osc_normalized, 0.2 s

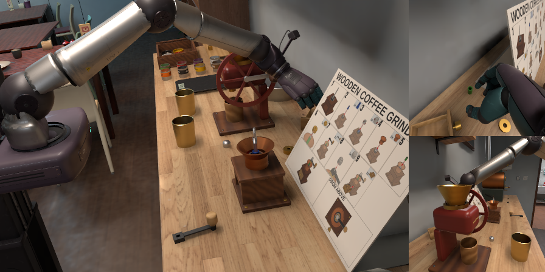R 799 144 1041, 48 17 -86, 33 -94 0, 23, tips 15 20 124, 15 74 125, 6 43 74, -10 40 66, -21 39 60. Base. Camera 389 -912 1555, 6 88 -47, 98 -13 -12

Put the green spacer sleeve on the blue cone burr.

[0.118, -0.020, -0.076, 0.002, -0.005, 0.000, 0.52, 0.000, 0.000, 0.000, 0.000, 0.000, 0.000, 0.000, 0.000, 0.000, 0.000, 0.000, 0.000, 0.000, 0.000, 0.000, 0.000, 0.000, 0.000]
